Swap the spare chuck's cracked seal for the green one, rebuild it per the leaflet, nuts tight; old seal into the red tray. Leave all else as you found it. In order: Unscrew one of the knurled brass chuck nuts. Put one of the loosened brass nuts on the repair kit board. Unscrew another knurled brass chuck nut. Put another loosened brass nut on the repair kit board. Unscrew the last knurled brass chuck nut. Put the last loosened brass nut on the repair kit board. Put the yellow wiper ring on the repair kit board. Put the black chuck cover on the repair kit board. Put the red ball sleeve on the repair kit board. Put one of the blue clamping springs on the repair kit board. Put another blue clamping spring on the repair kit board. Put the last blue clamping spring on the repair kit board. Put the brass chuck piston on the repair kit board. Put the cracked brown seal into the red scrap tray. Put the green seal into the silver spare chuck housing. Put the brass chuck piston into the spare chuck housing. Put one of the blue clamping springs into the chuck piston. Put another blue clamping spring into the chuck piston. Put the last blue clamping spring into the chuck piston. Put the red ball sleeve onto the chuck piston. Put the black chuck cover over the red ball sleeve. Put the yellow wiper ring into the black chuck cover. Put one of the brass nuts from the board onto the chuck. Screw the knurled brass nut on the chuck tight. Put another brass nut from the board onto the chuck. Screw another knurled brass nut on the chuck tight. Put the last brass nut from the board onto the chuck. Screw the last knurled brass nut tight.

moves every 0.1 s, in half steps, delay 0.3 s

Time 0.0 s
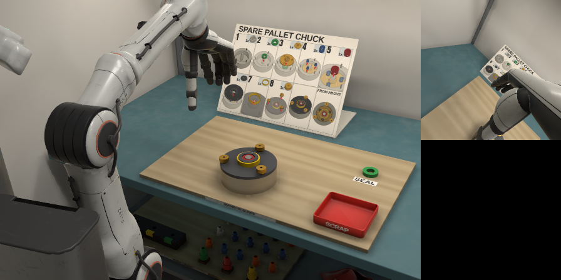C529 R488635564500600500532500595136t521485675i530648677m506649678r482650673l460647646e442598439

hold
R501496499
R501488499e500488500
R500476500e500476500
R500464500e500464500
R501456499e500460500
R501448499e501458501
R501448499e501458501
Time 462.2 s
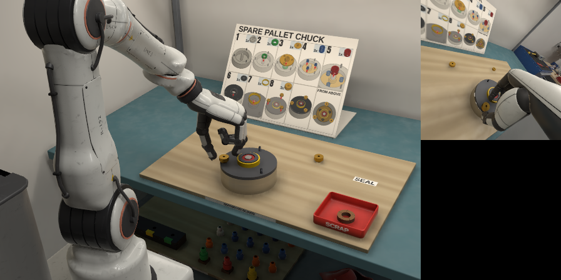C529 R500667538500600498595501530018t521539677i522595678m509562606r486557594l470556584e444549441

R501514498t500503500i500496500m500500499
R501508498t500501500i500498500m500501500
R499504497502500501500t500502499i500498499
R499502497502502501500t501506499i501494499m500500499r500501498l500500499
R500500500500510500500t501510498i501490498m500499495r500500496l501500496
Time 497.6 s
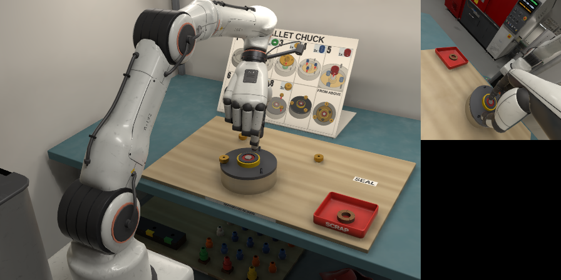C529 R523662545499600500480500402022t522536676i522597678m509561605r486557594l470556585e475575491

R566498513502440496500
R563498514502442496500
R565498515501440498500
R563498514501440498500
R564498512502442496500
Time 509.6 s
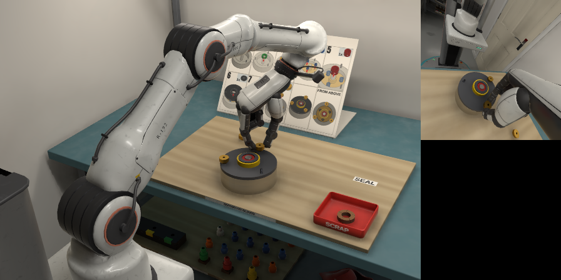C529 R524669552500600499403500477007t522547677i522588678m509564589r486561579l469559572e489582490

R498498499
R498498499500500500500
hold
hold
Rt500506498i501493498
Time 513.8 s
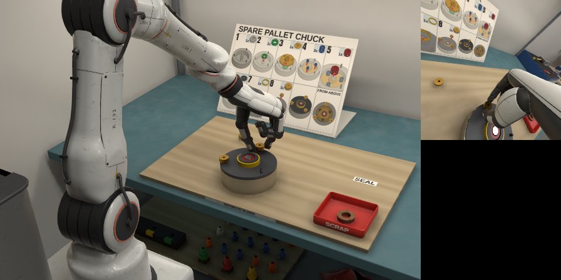C529 R524670551500600500597500525010t521544677i522588678m509562605r486557594l470556584e454552458

R498496499500532500500m500500495r500500496l501501496
R498498499500544500500t501508498i501492498m500500495r500500496l501501497
R498498499498558499500r500500496l501501497
R498498499498568499500m500500496r500501496l500501497
R498498499500570500500t502508498m500500496r500501496l500500497
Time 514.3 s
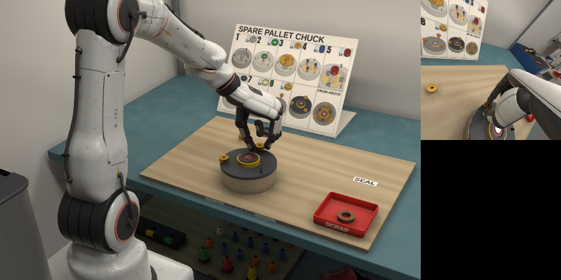C529 R524670551500600501600500506007t521545676i522586678m509562600r486557589l470557579e454553461

R498498499499572502500m500500496r499501496l500501497
R499498502497572501500m500500496r499501496l500501497
R499498502497572501500m500501496
R497498501499572502500r500502498l500501498
R498498499499572502500
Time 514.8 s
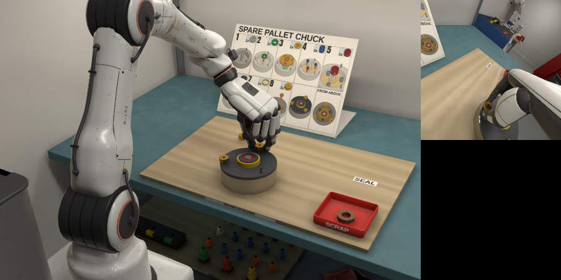C529 R524670551500600501583500445007t521545676i522586678m510562593r486558582l470558574e458559475

R500498500499572502500
R499498502501572503500
R499498502501572503500
R500498500501572503500
R500498500502574501500
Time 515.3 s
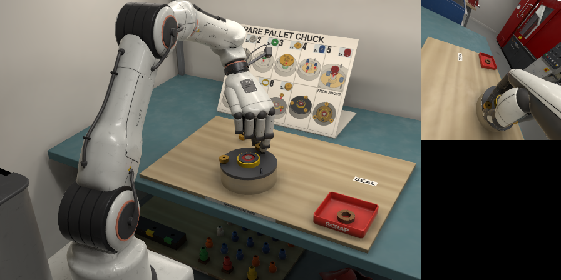C529 R523670551501600500530500405008t521546676i522587678m510563590r486560580l469560572e467571491

R500498500502574501500
R500498500501572503500
R502498501501574503500
R502498501502572501500
R500498500502572501500
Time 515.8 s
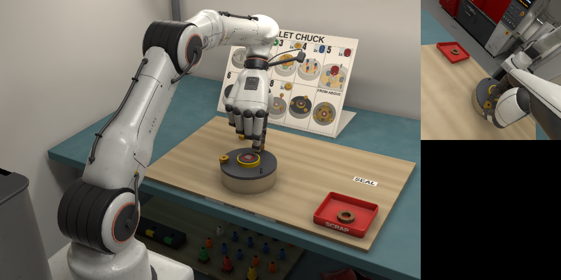C529 R523670551501600500463500407007t522546676i522587678m510563590r486560580l469560572e477582497

R500498500504570502500
R500498500504564500500
R501496498504554500500
R501496498504542500500t500506498m499501499r499501499
R500496500504530500500
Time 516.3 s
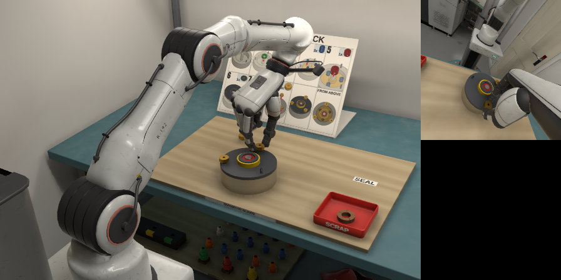C529 R523670552500600498413500451007t522547676i522587678m510563590r486560580l469560572e487586494

R500496500504518502500
R500496500502508501500
hold
hold
Rt500504499i501494498
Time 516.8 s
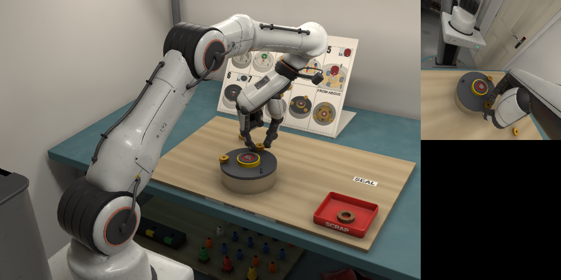C529 R524670552500600499402499480008t522546676i522587678m509564589r485561579l469560572e489582489

Rt500501500i500499500
Rt500499500i500501500
Rt500498500i500502500
Rt500498500i500502500
Rt500497500i499502500
Rt500493500i499507500m500498504r500499502l501498503
Rt499494500m500499506r500499505l500498505
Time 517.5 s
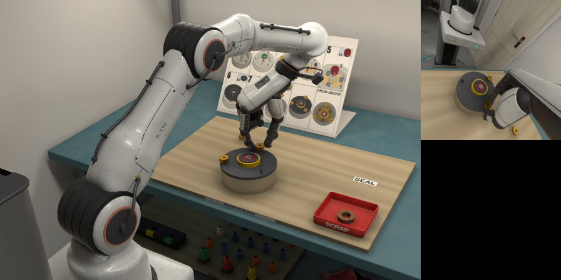C529 R524670552500600500402500480011t522544676i522589678m509564589r485561579l469560572e489581489

Rm500499511r501496507l501497508
Rt499498500m500499509r500498508l501498507
Rm500501506r500500505l500500504
Rm500500503r500500506l500500502
R499496497500496500500m500500503r500500503l501500502
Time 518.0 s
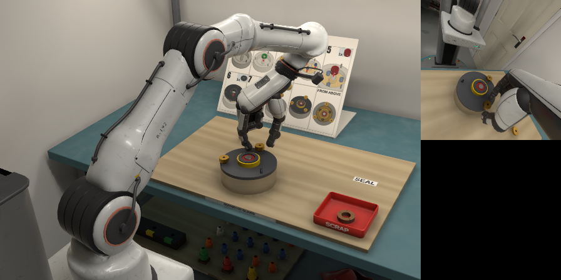C529 R524670552500600500402500480021t522538676i521597679m509562598r486558586l469557579e489581489

R499486497500484500500m500500503r500500503l501500502
R498480499500466500500m500500503r500500502l501500502
R496484498500446500500l500499502
R496492498500430500500m500500502
R496496498498418499500
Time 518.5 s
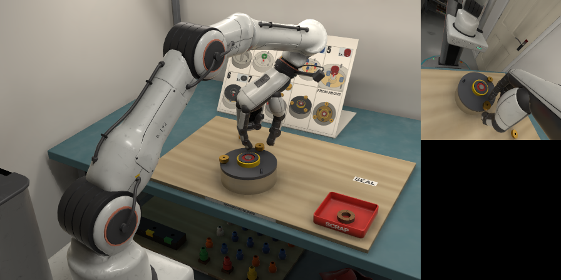C529 R524668552500600500404500471021t521537676i521597679m509562603r486558593l470556583e489582489

R496500498496410498500
R496500498496400498500
R497498496496396498500
R498498495496392498500
R498496495497394496500
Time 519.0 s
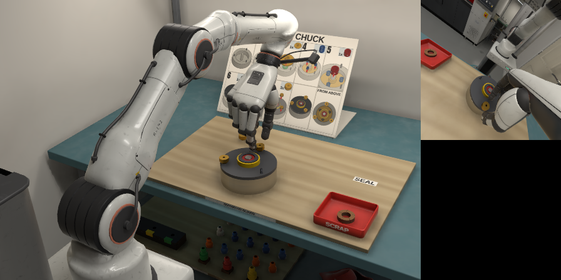C529 R523666552500600502448501415021t521537676i521597679m509562605r486557594l469555585e483584496

R500496496499394497500
R499496497498394499500
R499496497499394497500
R499496497501394498500
R500496496501396498500
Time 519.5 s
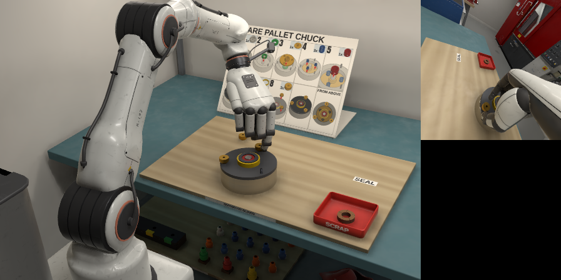C529 R523667551499600501544501410021t521537676i521597679m509562605r486557594l469555585e467570490

R500498496501400498500t500501500i500496499
R499498497503412499500t500506500i500493499
R499498497503422499500t500511501i500494500
R499504497504442497500i500496500
R500514496503460499500t500503500i500496500
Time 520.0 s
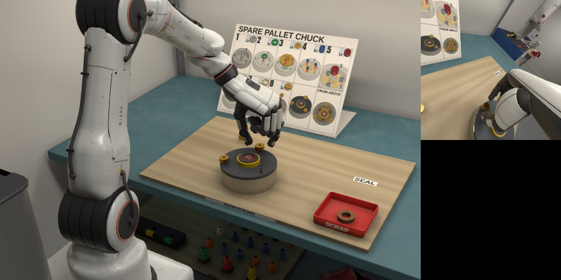C529 R524667551499600499599501485020t521537676i522595678m509562605r486557594l469555585e456556468

R499516497503480499500t500501499i500498499l501500500
R499510497t500505498i500495499m500500498r500500498l501500499
Rt501509498i501494498m500499495r500500496l501501496
R501500498i501493498r500500496
R501500498500506500500t501508498m500500495r500500496l501501496
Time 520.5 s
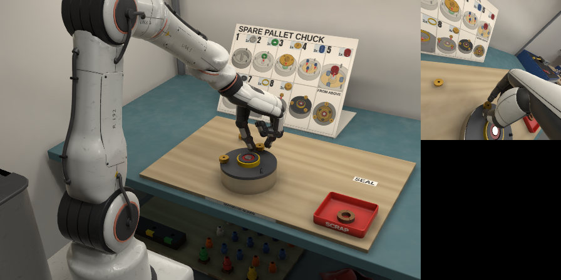C529 R524670551500600500597500525009t521545677i522589678m509562606r486557594l470555585e454552458

R501498498500516500500m500500495r500500496l501501496
R501500498500528500500r500500496
R501500498500538500500m500500496r500501496l500501497
R498498499500552500500m500500496r500501496l500501497
R498498499500564500500
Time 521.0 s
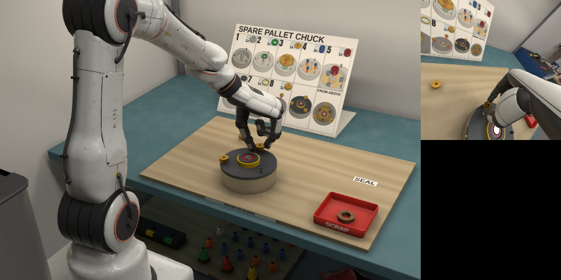C529 R524670550500600500599500516007t521546676i522587677m509561598r486557587l470557578e454552459

R500500500498570499500m500500496r499501496l500501497
R500500500497570501500
R500498500497572501500m500501497r499501497l500501498
R498498499499574502500
R498500499499572502500m499502498r500502499
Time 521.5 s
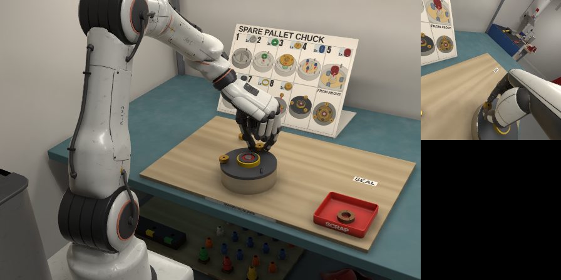C529 R523670551500600501593500463007t521546676i522587677m510562592r486558582l469559574e456557471

R500500500499574502500
R500498500499572502500
R500498500499572502500
R500500500499572502500
R500500500499574502500
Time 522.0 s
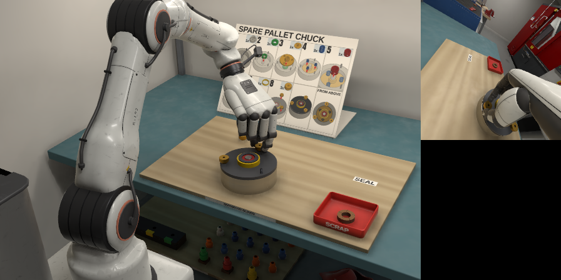C529 R523670551501600501548500412008t521547676i522588677m509564589r486560580l469559573e464567487

R500498500501572503500
R500498500502574501500
R500498500502572501500
R500500500502572501500
R501498498502572501500
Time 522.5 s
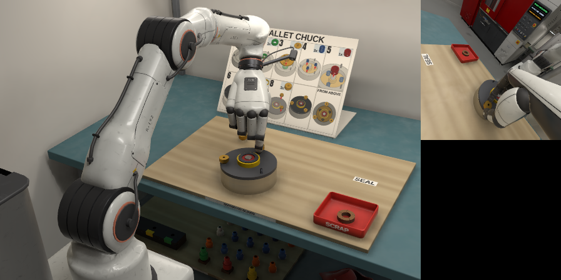C529 R523670551501600500482500402007t521547676i522588677m509564589r486560580l469559573e475580497

R501498498504572502500
R501498498504570502500
R501498498504570502500
R500498500504560502500
R498498499504548502500
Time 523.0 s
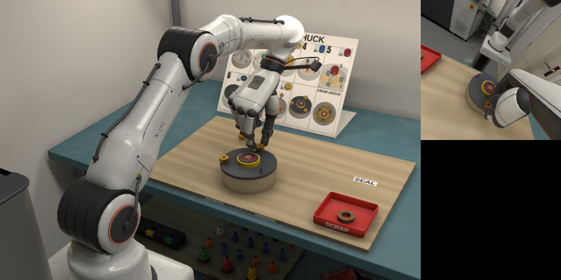C529 R523670552501600499423500436007t521547676i522588677m509564589r486560580l469559573e485586496

R498498499504534500500
R499498497503522499500
R498498499503510499500
hold
R498498499502500501500
